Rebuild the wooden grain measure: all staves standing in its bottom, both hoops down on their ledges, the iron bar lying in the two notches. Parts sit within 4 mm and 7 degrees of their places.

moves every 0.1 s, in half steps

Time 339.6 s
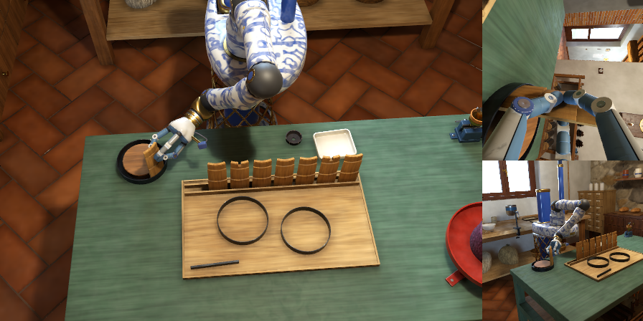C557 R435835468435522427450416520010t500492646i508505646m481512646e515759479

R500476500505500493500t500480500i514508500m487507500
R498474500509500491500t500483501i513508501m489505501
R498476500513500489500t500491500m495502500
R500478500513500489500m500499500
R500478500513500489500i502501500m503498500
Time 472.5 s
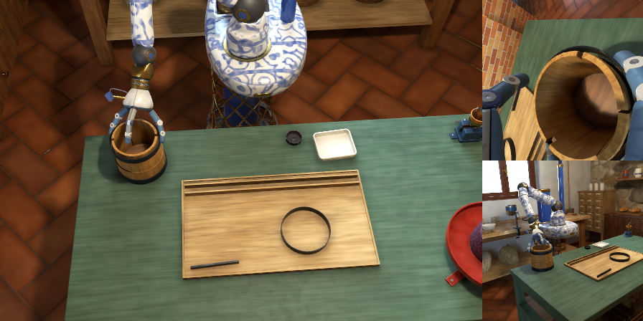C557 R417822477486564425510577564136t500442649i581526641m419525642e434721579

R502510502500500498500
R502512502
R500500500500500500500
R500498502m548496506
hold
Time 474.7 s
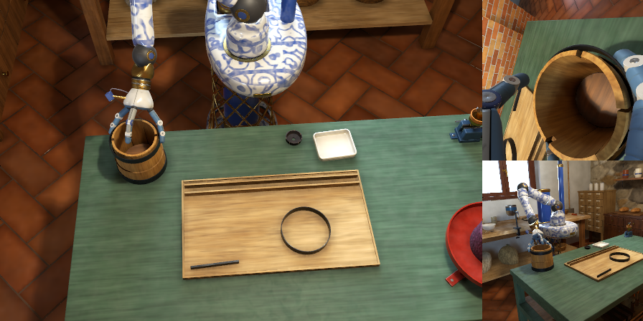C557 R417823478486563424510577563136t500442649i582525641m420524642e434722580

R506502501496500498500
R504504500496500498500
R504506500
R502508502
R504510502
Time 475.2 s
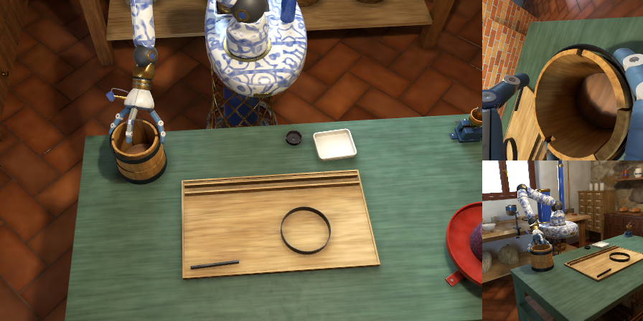C557 R418823478486562423510579561135t500442649i583523641m421523643e433724581

R504512502
R502514502
R500500500500500500500
R500496500500500498500
R500498500
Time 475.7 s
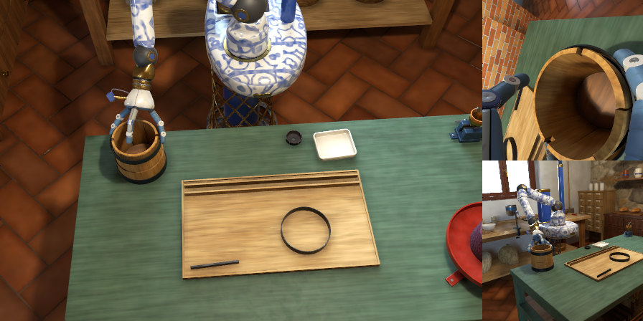C557 R418823478487562423510579561136t500442649i582524641m420523642e433725581

hold
hold
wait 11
R502500500
R502498500502502500500
R502496500502500502500
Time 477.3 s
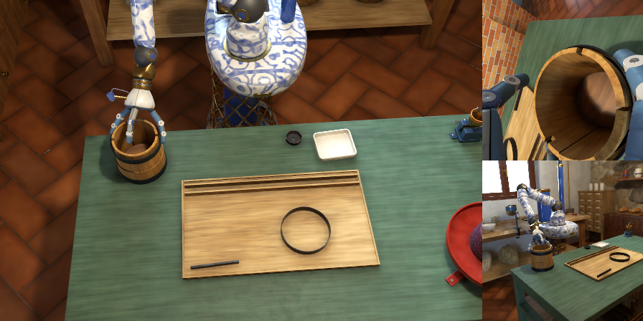C557 R418823478486562423510578562136t500442649i582525641m420524642e433724581

R502496500504500504500
R500496502
R498496502
R498498504
R498500504498500500500
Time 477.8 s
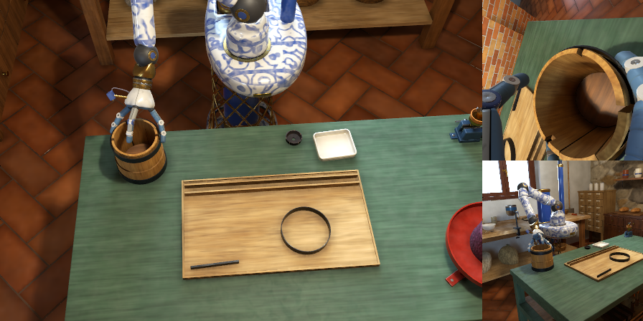C557 R418823478485563424509578562136t500441649i582527641m420524642e434722579

R498502502496500498500
R498504502496500498500
R500506504496500498500
R500506502496500496500
R500508502
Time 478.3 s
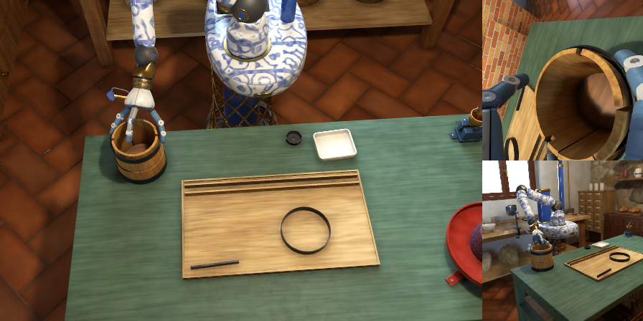C557 R418823478486560421510580559136t500441649i582525641m420524642e432726584

R500510502
R502510500
R500512502
R500514502
R500498500500500500500
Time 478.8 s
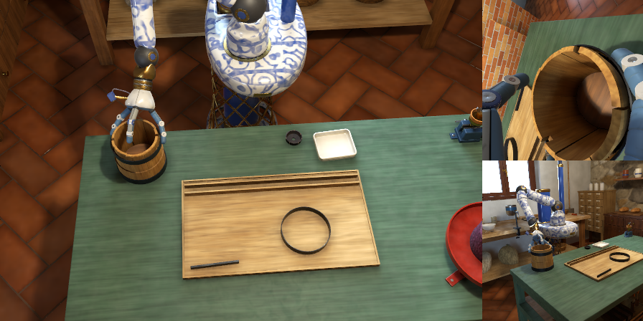C557 R418824478486560421510580559135t500442649i582522641m420523642e432727583

R500494498i453498507
hold
hold
hold
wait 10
R500502500502500498500
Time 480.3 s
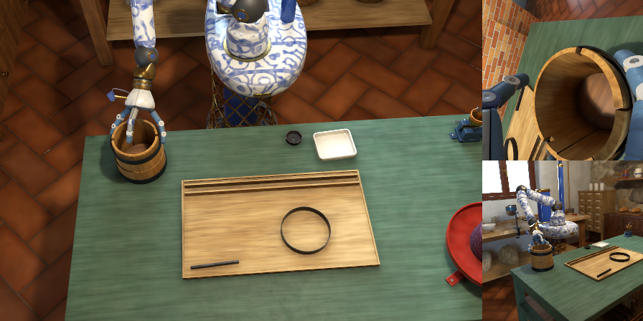C557 R418823478486560421510580559136t500442649i582525641m420525642e432727583

R502504500504500498500
R502508500506500497500
R502512500
R500514502
R500516504502500498500
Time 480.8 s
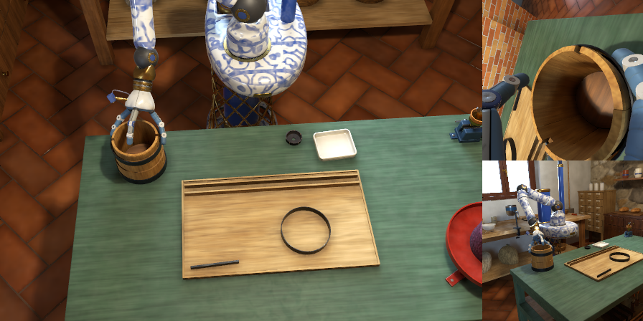C557 R418825478486562423510578561135t500442649i582523641m420522642e432726581

R502518504
R502516502502500498500
hold
hold
hold
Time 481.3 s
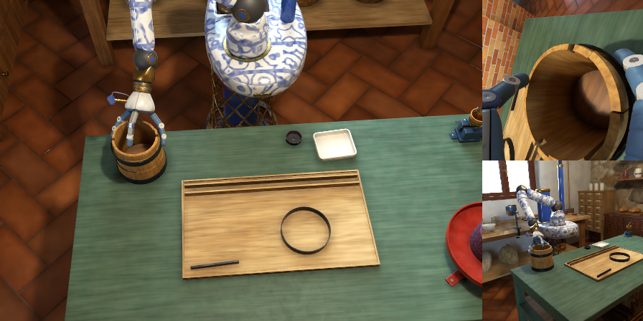C557 R418827478487563424511577562135t500442649i582524641m420522642e431727580

hold
hold
hold
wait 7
R502508500
R502510500
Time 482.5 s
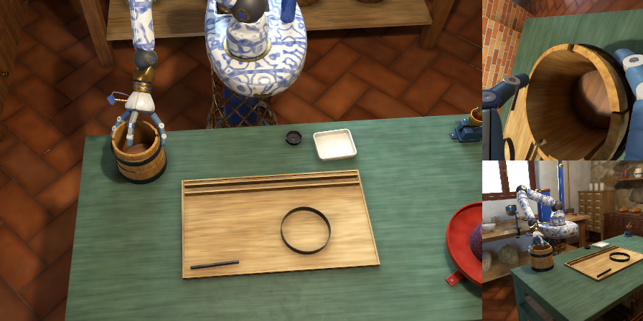C557 R418827478487563424511578562135t500442649i582524641m420522642e431727580

R502512502
R504516502
R502516498
R501516494
R500516500
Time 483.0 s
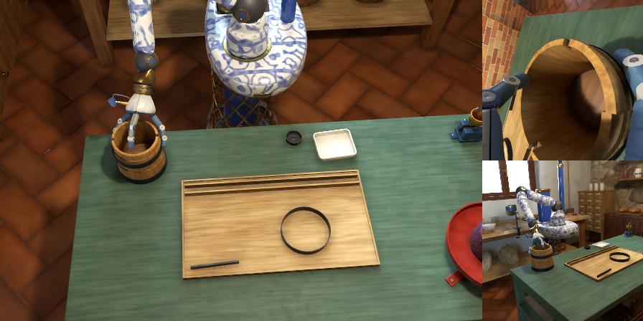C557 R418830478487563424511577562135t500442649i582523641m420521642e430729580

R500516504
R500516502
R502516502
R502516502
R504516502
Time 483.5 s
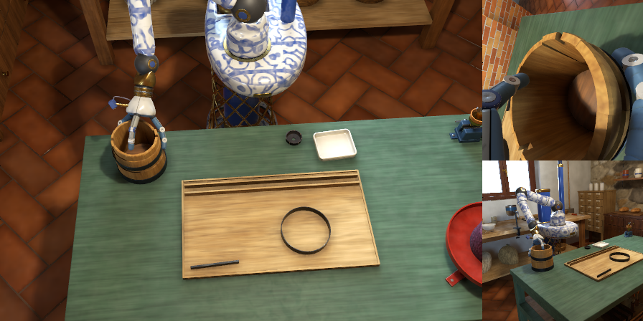C557 R418832478487563424510578562135t500442649i582522641m421521642e429731579

R502516502
R502520504
R504518504
R504520504
R502518500
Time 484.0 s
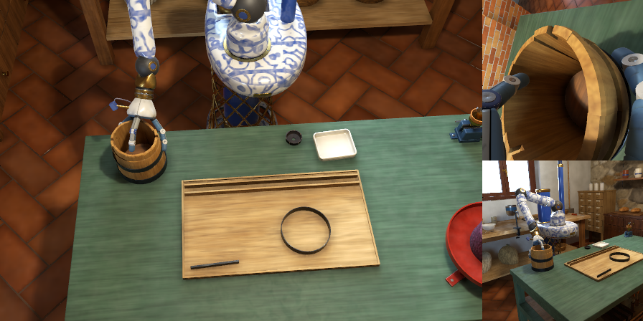C557 R418835478486563424510578562135t500442649i582522641m421521642e428733579

R502518502
R502516500
R502514500
R502512500
hold
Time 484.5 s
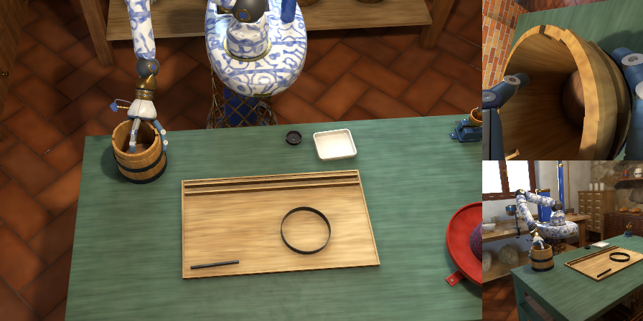C557 R418836478487563424510577562135t500442649i582522641m421521642e427734579

hold
hold
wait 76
R502514498
R502516498
R500516498
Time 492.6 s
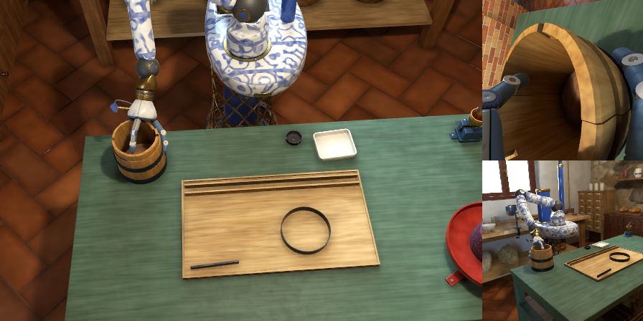C557 R418837478487563424510577562134t500442649i582522641m420520642e427735579

R500516498
hold
hold
hold
hold
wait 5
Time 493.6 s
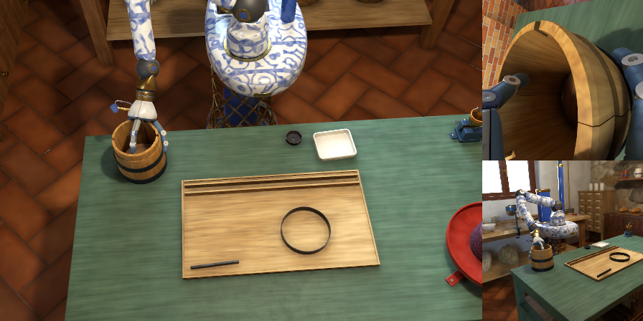C557 R418837478487563424511577562134t500442649i582522641m420520642e427735578

hold
hold
hold
hold
hold
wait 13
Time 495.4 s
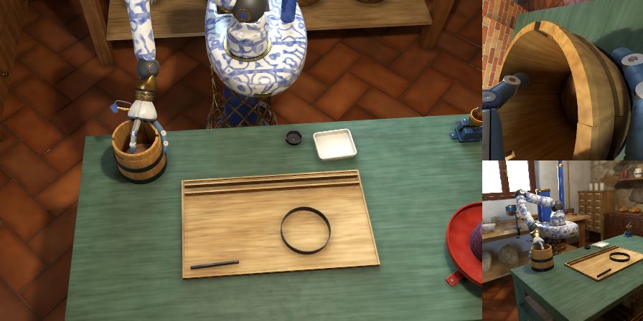C557 R418838478487563424511577562134t500442649i582522641m420520642e427735578

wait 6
R500514498
R500516498
hold
R500516498
hold
hold
hold
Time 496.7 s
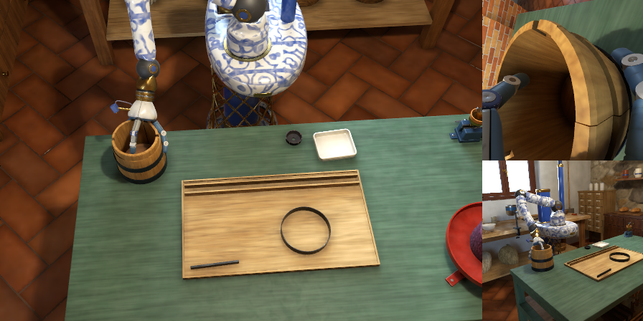C557 R418838479487563424511577563134t500442649i582522641m420520642e427735578

hold
hold
hold
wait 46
R500508496t500499500i455496507m545497506
R500504496t500491499i466503509m534503508
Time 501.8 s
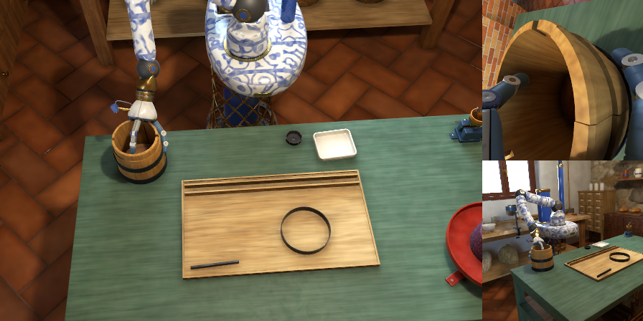C557 R418838478487564424511577563134t500441649i582522641m420520642e427735578

R500502496t500469492i489516504m510517503
R500498496t500460485i507526494m491528493
R500498496498500500500t500467485i511527490m487529488
R497496494i513520487m485521486
R497492494t500493495i506510493m493510493
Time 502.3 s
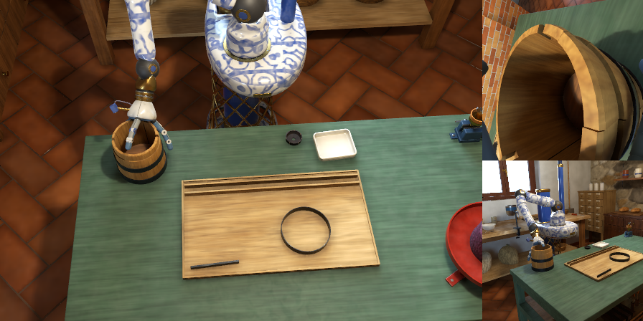C557 R418837478487563423511578562142t500398633i592552632m409552632e427735578

R499492494i501503498m499503498
R500494496m501500500
R500494496i500499500m501499501
R500492496
R500490496t500503503i497498502m503498502
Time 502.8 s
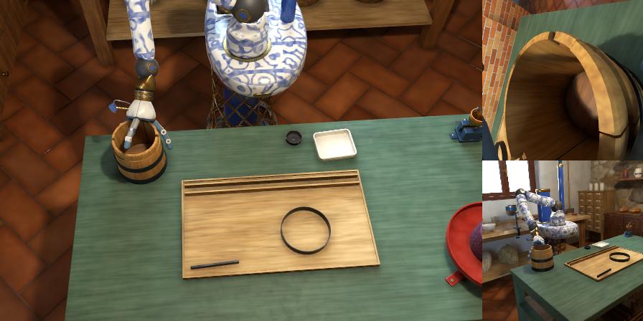C557 R418835476487563423511578562142t500396631i590552633m409553632e428734578

R500480500t500502502i497498503m504497503
R500466504t500509506i487493509m513492509
R501454508t500502501i498499501m501499501
R501444508t500508505i490494506m510494506
R501442508t500497498i505503496m495503496
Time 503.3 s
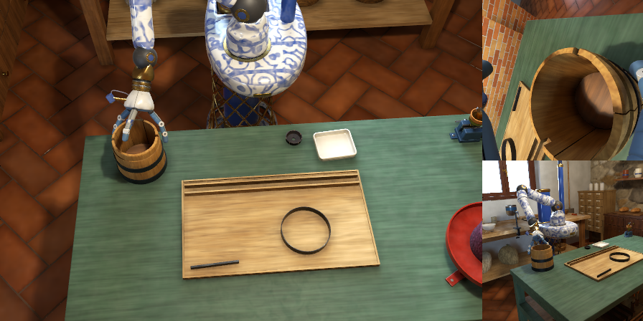C557 R418823478486563423511578562142t500404637i581547639m419547639e432726581

R503442508
R501444508
R505448506
R518454494
R534462481
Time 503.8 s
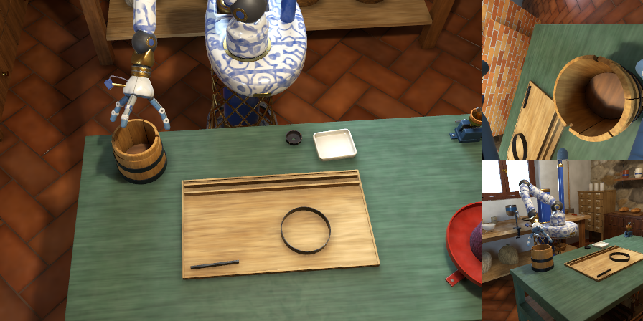C557 R420809478486563424511578562142t500399634i587550635m413550634e440716586

R557472467498494500500e519462464
R575480457496490500500e514468457
R592488450496486498500e507476443
R605498443496484498500e504480429
R609506440494484501500e501488416
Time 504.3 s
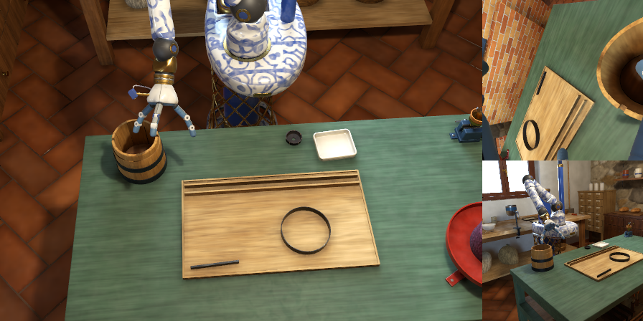C557 R444806465495561421504580560142t500399634i587550635m413550634e444707571

R609512440494484501500e500496410
R609518442496484500500e500504404
R610522444496484500500e499512400
R610524444496486498500e501522396
R610526444496486498500e505530395
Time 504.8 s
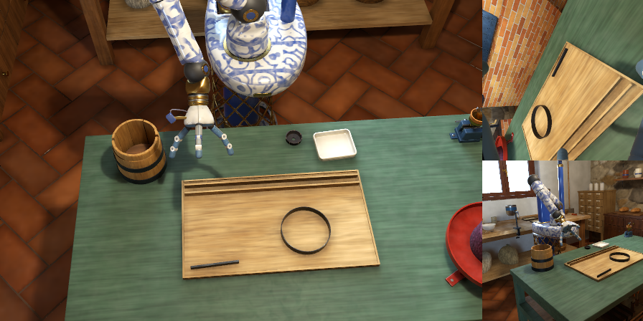C557 R474811450506557418497582557142t500399634i587550635m413550634e444709545

R608530444496484500500e511538395
R608532444496484500500e517544396
R606532447494486499500e521548400
R606532447494486499500
R608534448496484498500
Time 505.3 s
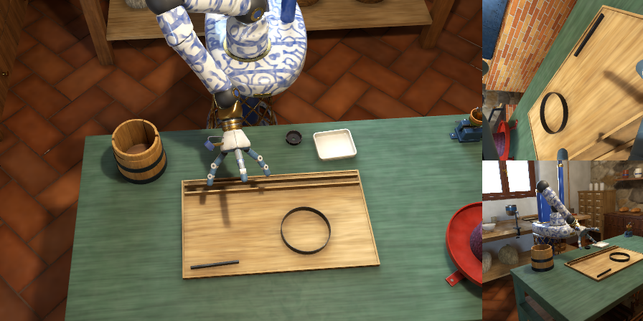C557 R503820435518553417489585552142t500399634i587550635m413550634e449721517

R608534448496484498500
R608534448496484498500
R608534448496484498500
R608534448496484498500
R606532449494482499500e559558439
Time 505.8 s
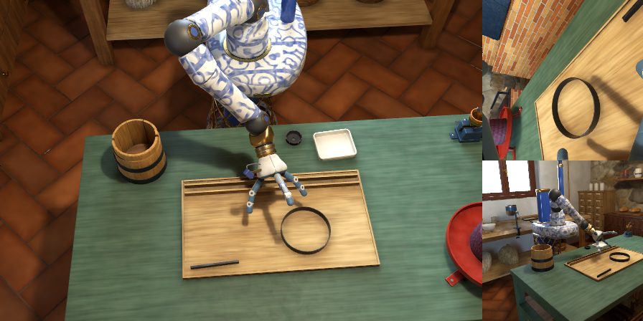C557 R533830421531550419483587547142t500399634i587550635m413550634e461737496

R594526456494484499500e550546453
R579522463496486496500e541544464
R556516473498488496500
R537510483498492498500
R515502491
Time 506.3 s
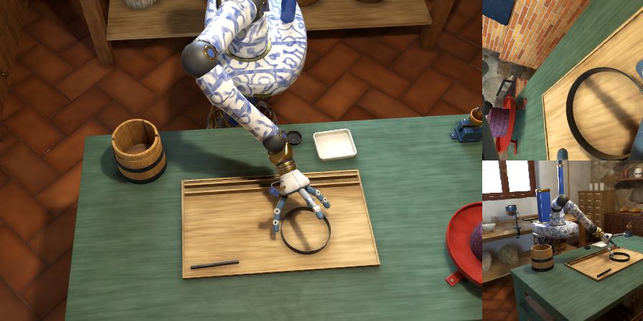C557 R550834414540547421480588542142t500399634i587550635m413550634e472747487

R504500498
hold
hold
R500506498
R500514498
R500524498
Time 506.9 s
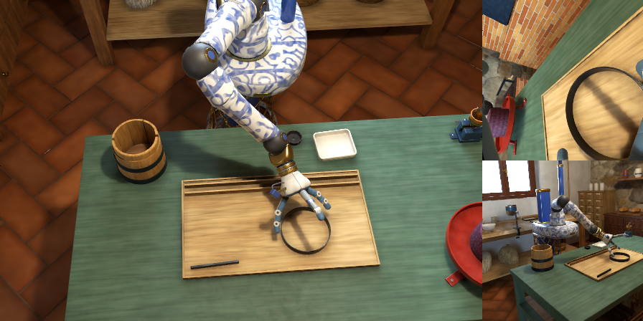C557 R550836413540547421480588542142t500399634i587550635m413550634e472749486

R500532500
R502536500
R502534500t500502502i498499501m503499502
R500522500t500508506i493496505m507496506
R500512500t500502501i497498502m504498502
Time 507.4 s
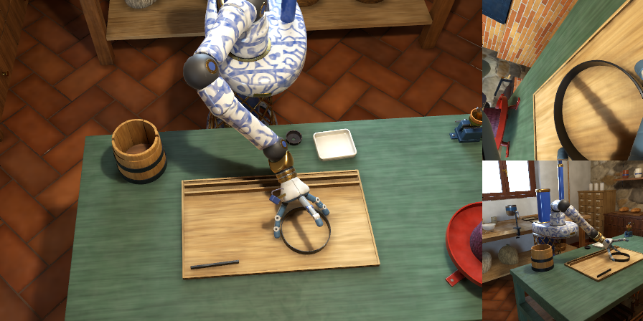C557 R550844413540547421480588542142t500402636i585549636m415549636e473757485

R500506500t500512506i483490509m517490509
Rt500503502i498499502m503498502
Rt500501502i502501500m496502498
Rt500501502i504504497
Rt500508506
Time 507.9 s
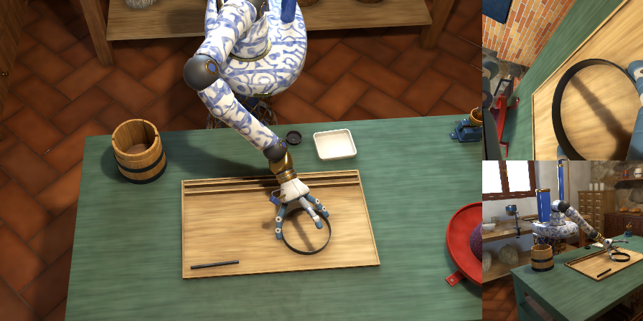C557 R550845413540547421480588542142t500407640i582547639m417547638e473758485

Rt500511506
Rt500511504
Rt500509502
Rt500505501i501500500
Rt500501500
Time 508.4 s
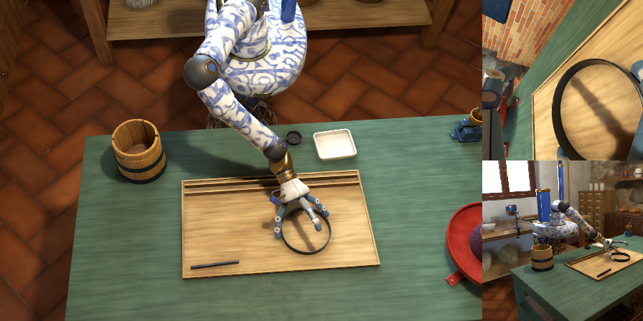C557 R550845413540547421480588542142t500423647i585549637m416548637e473757485

Rt500499500
hold
hold
Rt500501500
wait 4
Rt500498500
Rt500497499i488493507m511494506
Rt500490497i497498503m502499502
Rt500497500i494497505m505497505
Rt500504501i502502498m497502498
Rt500508502
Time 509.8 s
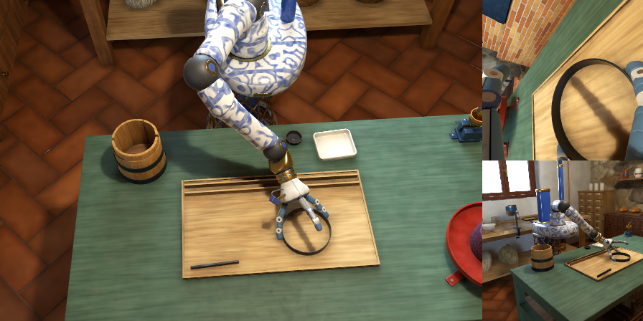C557 R550845413540547421480588542142t500420646i581546640m419546640e473757485

Rt500506501
Rt500502500i501501499
Ri501501500
Ri501501500
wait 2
Rt500496499i489493506m509495505
Rt500511503i471483511m526485511
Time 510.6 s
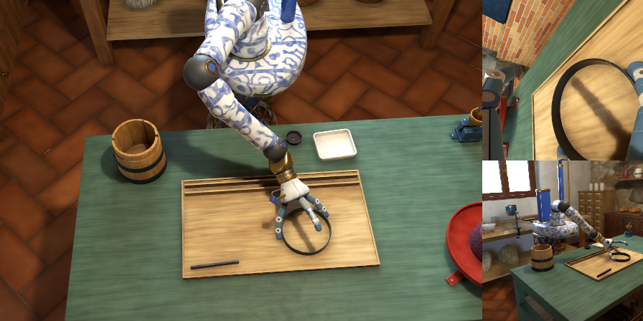C557 R550845413540547421480588542142t500422646i579546641m420546640e473757485

Rt500493499i496497503m502499502
Rt500498500i503503499m496504498
Rt500497498m497506497
Rt500504499i502503498
Rt500505500
Rt500507500
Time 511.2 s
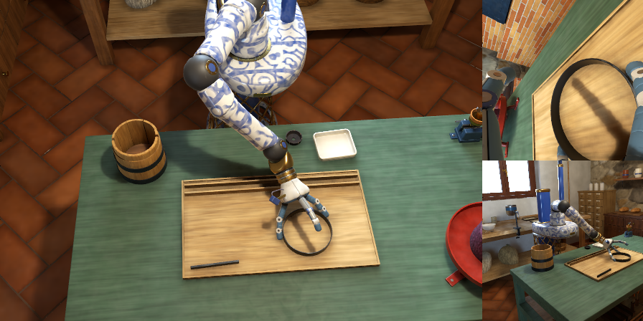C557 R550845413540547421480588542142t500425646i580546640m418548638e473757485

Rt500507500
Rt500498500
Rt500495500
hold
Rt500499500
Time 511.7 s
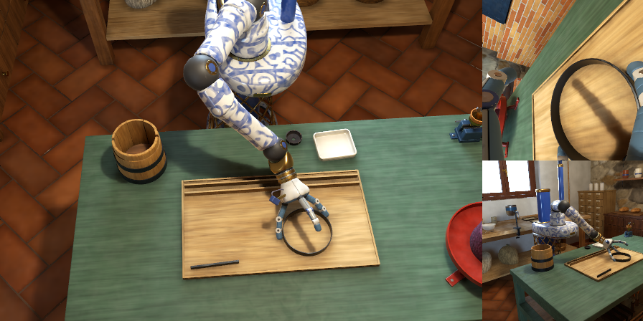C557 R550845413540547421480588542142t500425647i581547640m417548638e473757485

hold
Rt500499500
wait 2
Rt500499500
Rt500499501i486492507m513492507
Rt500514504i468481511m531482512
Rt500491497i501501499m498501499
Rt500494498
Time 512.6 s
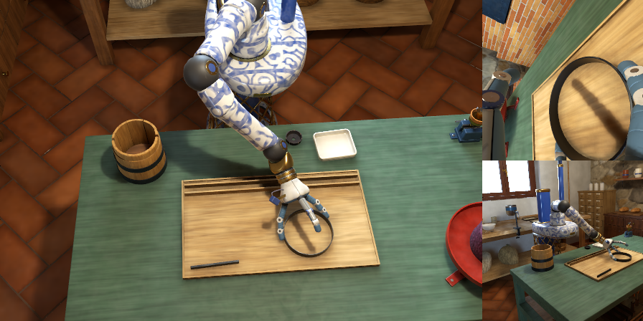C557 R550845413540547421480588542142t500424647i577541643m420543641e473758485

Rt500496498i504507497
Rt500505500
Rt500508500
Rt500509500
hold
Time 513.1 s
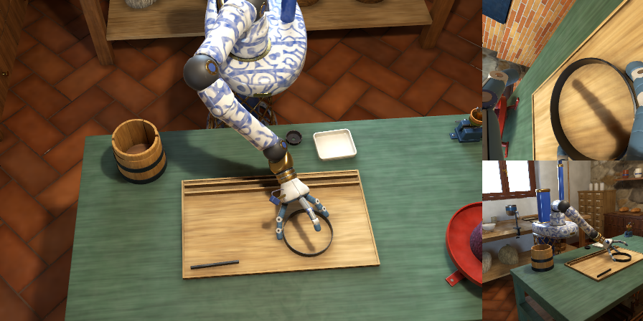C557 R550845413540547421480588542142t500430646i580546640m418548638e473757485

hold
Rt500503501i496498502m503498502
Rt500508503i478487509m521488509
Rt500491500i498499502m502499502
Rt500495499i503502499m497502499
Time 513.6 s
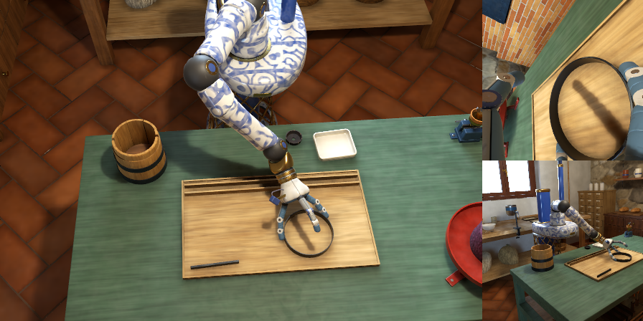C557 R550845413540547421480588542142t500432648i577543643m420544641e473758485

Rt500499498i500503499m499503499
Rt500510502i480489507m519490508
Rt500525502i460477509m538478510
Rt500532500i449471506m550472508
Ri449476505m549476507
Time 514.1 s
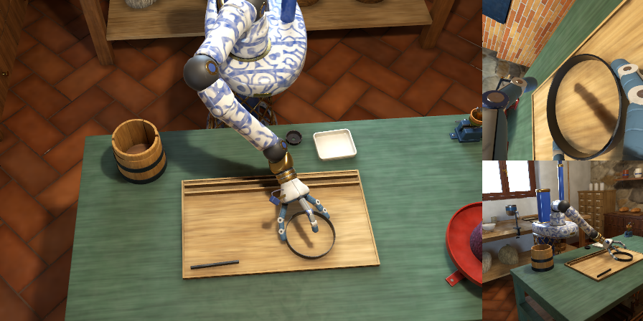C557 R550845413540547421480588542121t500458649i573529646m423533643e473758485

Rt500513499i449481503m550481506
Rt500502500m550484505
Rt500499501
hold
Rt500501500
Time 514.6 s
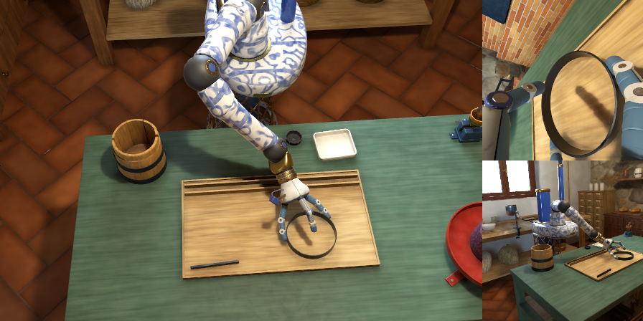C557 R550845413540547421480588542115t500464649i573524647m422529644e473758485

Rt500463499i497512499m506509501
Rt500476498i474503499m532498502
Rt500477497i475505499m531499502
Rt500494497i472499500m533494502
Ri468498502m535494503
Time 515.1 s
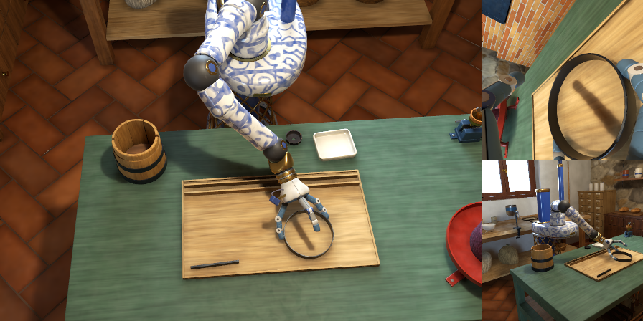C557 R550845413540547421480588542139t500435647i577536640m425535641e473758485

Ri464495503m538494503
Ri459493504m541493503
Ri455492505m544492503
Ri452491505m547492503
Ri448490505m550491503
Ri446487504m553491502
Ri443486504m555491502
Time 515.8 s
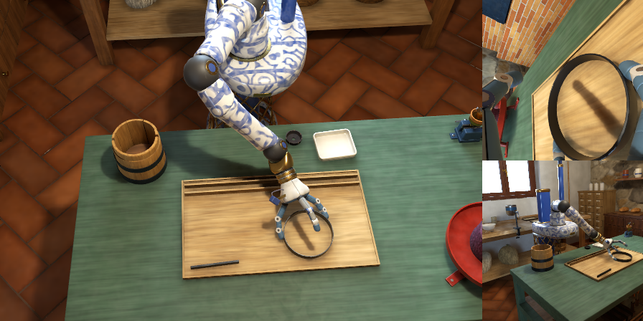C557 R550845413540547421480588542139t500434646i576537640m425535641e473758485

Ri440485503m558490502
Ri438485502m561489501
R500490500m563490501
R498478500i438487501m564491500
R490470505500502500500i438488500
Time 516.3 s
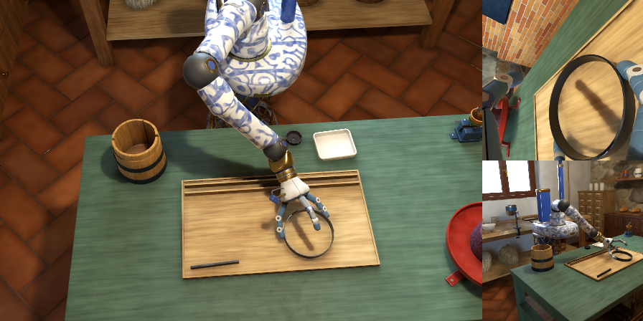C557 R550842413540547421480588543139t500434646i575537642m425536642e472756485

R481470512500506500500i437488500m565492499
R460470522500510500500i436489500m565493499
R437466534500512500500i436490500m564491499e462456527
R415462544500514500500i435490500m565491499e449450539
R404460549500514500500i435491500m566492499e440450549
